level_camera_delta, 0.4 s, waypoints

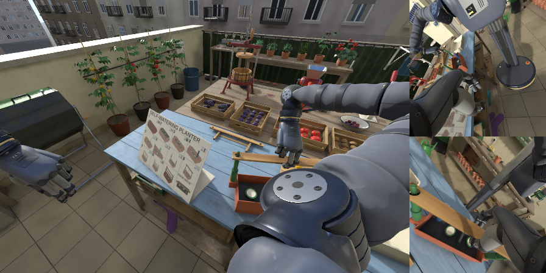R 292 428 373, 0 100 0, -13 0 -99, 29, tips 15 25 125, 24 69 125, 6 69 125, -10 42 56, -22 42 51. L -376 369 206, 0 100 0, -98 0 19, 31, tips 16 -24 125, 24 -70 126, 6 -70 125, -10 -40 66, -21 -39 59. Base. Head -46 40. Camera 684, 0 65 76, 100 0 0

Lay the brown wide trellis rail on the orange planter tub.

R500509500500500500485t501514497i499493499m499494498r500500501l501500501 L500500500500500500501i500500500m500500500r500500500l500500499 B500500500
